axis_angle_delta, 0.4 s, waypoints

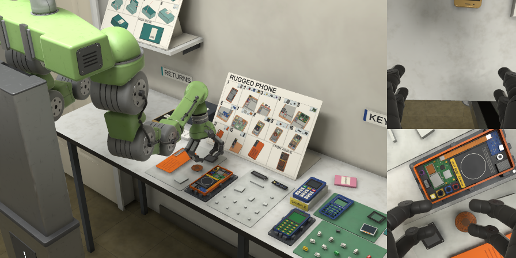R 531 -89 59, -5 -22 -97, -93 37 -4, 45, tips 18 -31 132, 18 29 130, -18 29 130, -18 -29 130. L 532 357 164, 0 0 -100, 0 -100 0, 126, tips 18 74 147, 18 -74 147, -18 -74 147, -18 74 147. Base. Camera -617 -1088 1077, 63 59 -50, 66 -75 -3

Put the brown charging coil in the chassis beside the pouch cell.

right position: -1.4 1.8 -1.4; rotation: 0.18 0.24 -0.95 5.3; gripper: 4.6; thumb: 0.0 0.0 -0.1; index: 0.0 0.1 0.0; middle: 0.0 0.1 0.0; ring: 0.0 -0.1 0.0
left position: 0.0 0.0 0.0; rotation: 0.98 -0.22 -0.01 0.1
base: 0.0 0.0 0.0
